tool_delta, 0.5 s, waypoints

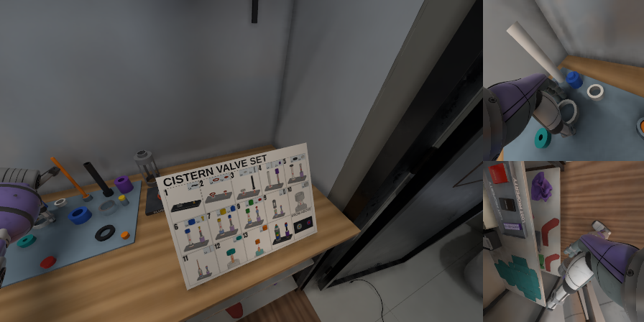R 115 660 -47, -96 12 26, 17 97 15, 96, tips 15 -12 123, 21 106 124, 4 106 125, -13 107 122. L -690 492 317, 0 100 0, 100 0 -1, 63, tips 15 -8 125, 24 -85 126, 6 -86 125, -10 -40 66. Base. Head 9 37. Camera 1337, 0 61 79, 100 0 0

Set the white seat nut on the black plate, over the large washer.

R500500500t500500500i500500500m500500500r500500500 L500500503501500500492t500496500i500505500m500505500r500500500 B500500500
